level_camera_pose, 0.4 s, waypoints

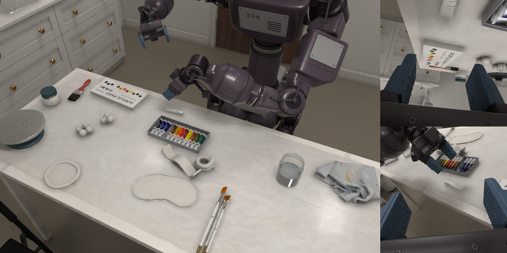R -146 641 1189, 26 15 -95, -96 16 -24, 94. L -69 733 963, -55 79 27, -44 1 -90, 65. Camera 849, 0 69 72, 100 0 0
R463660547526515405404516476094 L483683491445579527456501410065

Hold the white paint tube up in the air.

L481708493470594516455501411038
